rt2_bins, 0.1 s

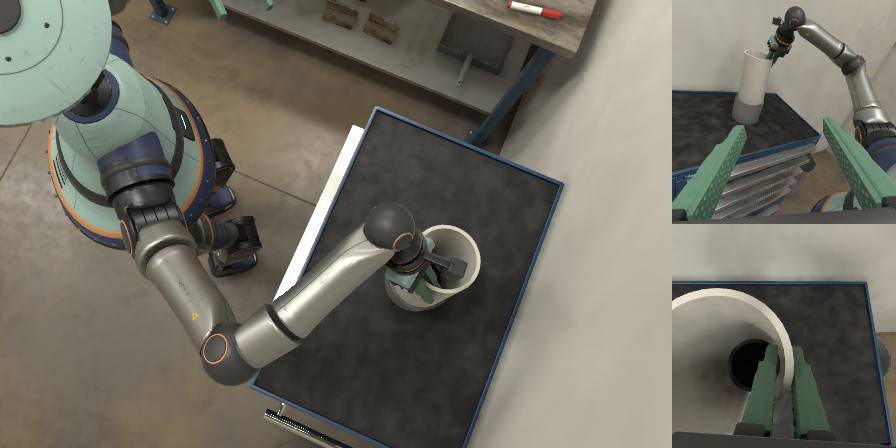R 453 -503 1223, 24 -45 -86, -80 -59 9, 12. L 333 53 1307, 8 -98 -16, -89 -14 43, 80. Camera 281 -492 2145, 7 17 -98, 93 -36 1

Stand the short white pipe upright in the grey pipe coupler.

0 128 127 126 129 126 132 255 128 128 128 128 128 128 0
